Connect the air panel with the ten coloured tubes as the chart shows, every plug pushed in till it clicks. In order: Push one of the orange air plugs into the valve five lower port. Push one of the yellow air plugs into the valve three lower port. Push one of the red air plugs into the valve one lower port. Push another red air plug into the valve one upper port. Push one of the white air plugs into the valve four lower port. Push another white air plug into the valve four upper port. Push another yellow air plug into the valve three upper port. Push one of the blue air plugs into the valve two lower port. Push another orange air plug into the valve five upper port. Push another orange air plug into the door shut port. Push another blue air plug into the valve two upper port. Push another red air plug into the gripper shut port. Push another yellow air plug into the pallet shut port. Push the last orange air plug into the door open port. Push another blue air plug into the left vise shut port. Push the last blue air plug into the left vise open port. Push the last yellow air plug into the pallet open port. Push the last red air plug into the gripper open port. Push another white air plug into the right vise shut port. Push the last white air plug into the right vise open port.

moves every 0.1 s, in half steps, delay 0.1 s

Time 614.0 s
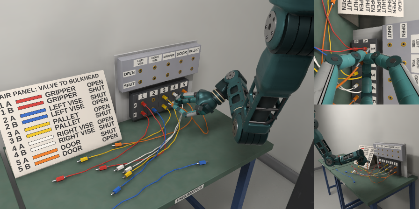C530 R528640495413531539508432573000t500490651i500500647m488507651e575619421

R533450588471544501500t500521487i484491486m524486482
R529456602469540495500t500516491i489494491m518489487
R527460609470538491500
R526460611471538488500
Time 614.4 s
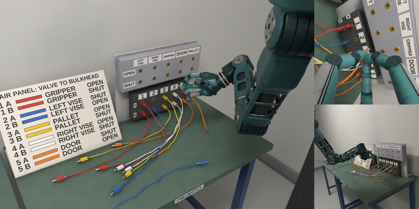C530 R537629513429540557534448578000t500490651i501500647m488507651e577615431

R525462614475540489500t500518490i488493490m519488486
R524470612480542490500t500520488i485491487m522487483
R515494596487534492500t500522486i483490485m525485481
R503520579491526492500t500523485i482489483m526484479
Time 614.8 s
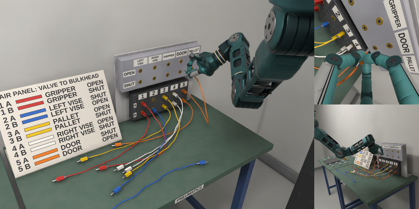C530 R543622537450556566552459575000t500490651i501500647m488507651e577602449

R492544553i482490484
R486554534
R484546522
R487524517
